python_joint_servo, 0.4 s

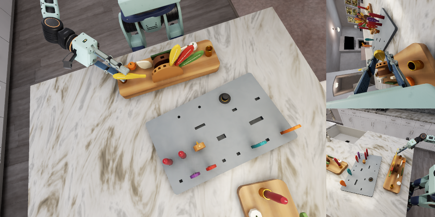R joints 112 96 87 122 -41 45 4, 444 -119 151, 59 70 -39, 4 -51 -86, 32. Torso joints 441. Camera 811 76 700, -33 -11 -94, 16 97 -17
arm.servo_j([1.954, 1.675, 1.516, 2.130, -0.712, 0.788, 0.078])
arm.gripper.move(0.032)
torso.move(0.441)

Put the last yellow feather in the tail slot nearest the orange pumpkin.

arm.servo_j([1.966, 1.687, 1.491, 2.148, -0.714, 0.785, 0.071])
arm.gripper.move(0.028)
